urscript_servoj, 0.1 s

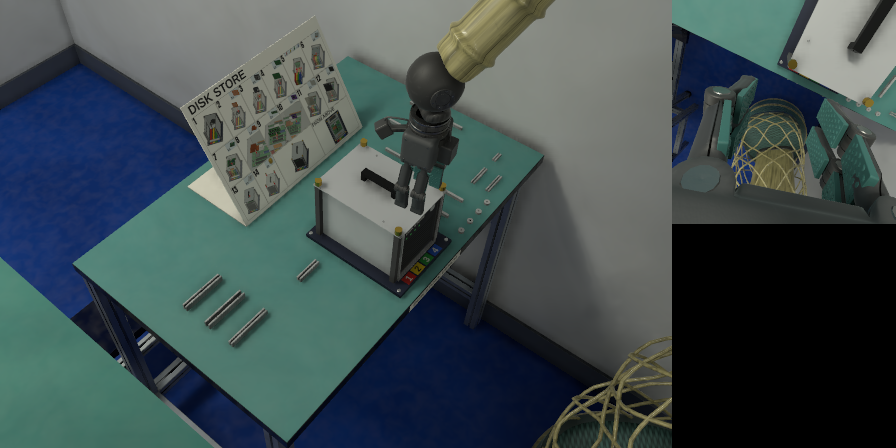R joints 155 6 8 119 -14 -38 41, 637 -187 313, 1 1 -100, -42 -91 -1, 60. Torso joints 694. Base. Camera 699 627 1187, 6 -63 -77, -99 -10 0
servoj([2.7112, 0.1064, 0.1445, 2.0683, -0.2461, -0.6631, 0.7118])
rq_move(119)
set_torso([0.694])
set_base([0.000, 0.000, 0.0000])

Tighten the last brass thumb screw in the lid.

halt
